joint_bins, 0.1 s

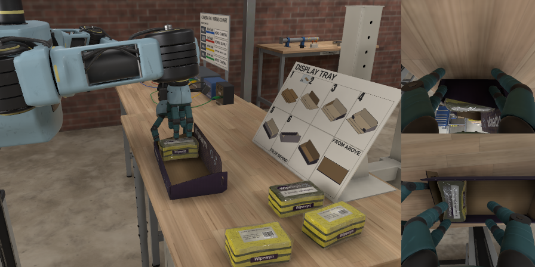R joints 96 3 -98 83 -84 82 -7, 434 72 106, 1 0 -100, -7 -100 0, 68, tips 18 -43 131, 19 41 131, -19 41 131, -19 -41 131. L joints 87 63 -107 107 -73 55 30, 436 185 26, -3 -46 -89, 100 -7 0, 79, tips 18 48 131, 19 -48 131, -19 -48 131, -19 48 131. Torso joints 782. Base. Camera 190 -857 460, 29 89 -36, 95 -32 -1

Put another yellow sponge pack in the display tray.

132 143 125 143 129 126 127 152 128 128 128 128 128 128 128 128 128 128 128 128 128 128 128 128 128 128 128 181 128 128 128 128 128 128 128 128 128 128 128 128 128 128 128 128
